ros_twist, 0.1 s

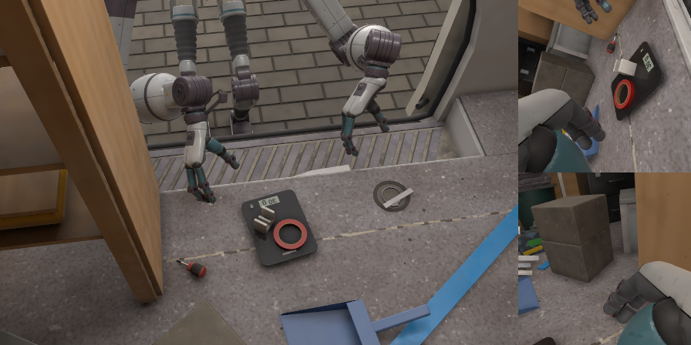R 752 -23 754, 39 49 -78, 79 -62 0, 105, tips 21 -5 154, 30 121 155, 6 121 155. L 683 397 781, 50 28 -82, -50 87 0, 109, tips 21 7 153, 30 -123 155, 6 -123 154. Camera 1550 -25 1965, -55 7 -83, 13 99 0

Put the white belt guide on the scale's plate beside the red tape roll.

right_twist: {linear: {x: -0.042, y: -0.069, z: 0.046}, angular: {x: 0.00, y: 0.00, z: 0.00}}
right_gripper: {position: 0.105}
right_thumb: {thumb_x: 0.000, thumb_y: 0.000, thumb_z: 0.000}
right_index: {index_x: 0.000, index_y: 0.000, index_z: 0.000}
right_middle: {middle_x: 0.000, middle_y: 0.000, middle_z: 0.000}
left_twist: {linear: {x: 0.000, y: 0.000, z: 0.000}, angular: {x: 0.00, y: 0.00, z: 0.00}}
left_gripper: {position: 0.109}
left_thumb: {thumb_x: 0.000, thumb_y: 0.000, thumb_z: 0.000}
left_index: {index_x: 0.000, index_y: 0.000, index_z: 0.000}
left_middle: {middle_x: 0.000, middle_y: 0.000, middle_z: 0.000}
